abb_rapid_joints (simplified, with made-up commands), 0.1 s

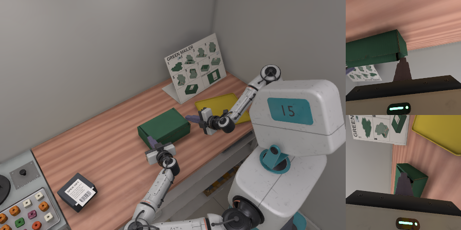R joints 113 31 -124 126 30 -75 30, 559 -126 104, 87 0 -49, -49 9 -87, 0. L joints 83 51 -97 120 12 -51 83, 600 112 106, 87 -32 -38, 34 94 0, 0. Torso joints 315. Base. Camera 2 571 1108, 47 -48 -74, -72 -69 0
T_ROB_R: MoveAbsJ [112.8,31.3,-124.1,126.4,29.7,-75.3,29.7], v10, fine, tool0;
T_ROB_R: g_MoveTo 0.0;
T_ROB_L: MoveAbsJ [83.2,50.5,-97.2,120.4,11.6,-50.6,82.6], v10, fine, tool0;
T_ROB_L: g_MoveTo 0.0;
Set_torso [314.6];
Set_base [0.0,0.0,0.0];

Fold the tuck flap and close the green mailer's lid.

T_ROB_R: MoveAbsJ [113.0,31.5,-123.9,126.4,29.8,-75.0,29.5], v30, fine, tool0;
T_ROB_L: MoveAbsJ [83.4,50.6,-97.0,120.5,12.0,-50.2,82.4], v40, fine, tool0;
Set_base [0.0,0.1,0.0];
